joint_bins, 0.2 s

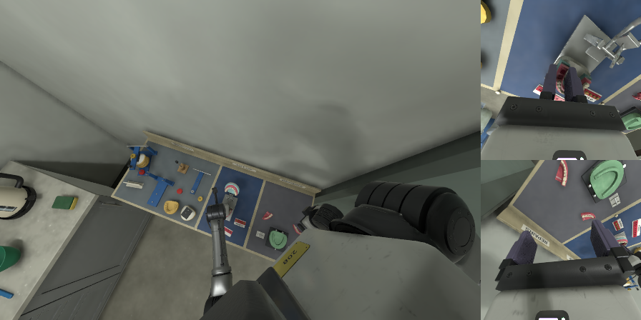R joints -65 10 0 140 4 -74 8, 20 -260 223, 0 0 -100, 0 100 0, 94. L joints -6 -5 -30 81 -7 -69 -7, 316 5 57, 14 -10 -99, -61 -79 0, 17. Torso joints 689. Base. Camera 202 -36 961, 27 -23 -94, -65 -76 0

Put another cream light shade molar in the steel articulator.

128 128 128 128 128 128 128 255 127 129 129 134 128 123 128 47 128 128 128 128
